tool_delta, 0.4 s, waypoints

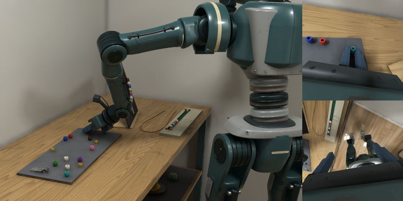R 299 240 1621, 0 100 0, 97 0 24, 110. L -233 578 1527, -70 58 41, 51 1 86, 14. Base. Camera 601, 1 28 96, 100 -4 0

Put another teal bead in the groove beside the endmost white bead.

R500500500 L500519438506486476498 B500500500
